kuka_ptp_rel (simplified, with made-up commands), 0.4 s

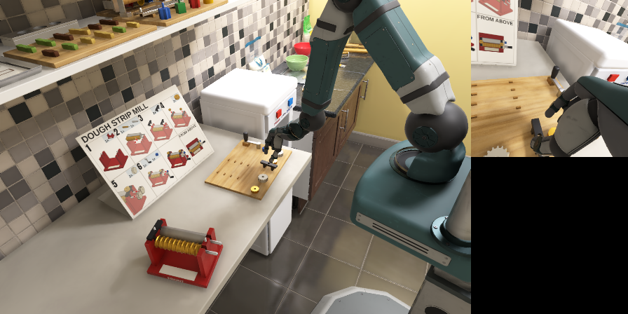R joints 3 35 137 -35 36, 516 6 930, 20 34 -92, 86 -52 0, 21, tips 15 21 124, 15 72 125, 7 43 74. Torso joints 722. Base. Camera -51 699 1585, 59 -55 -59, -72 -69 -8

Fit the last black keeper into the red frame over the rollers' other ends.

PTP_REL {A1 0.14, A2 0.02, A3 -0.03, A4 0.01, A5 -0.10}
GRIP(21.5)
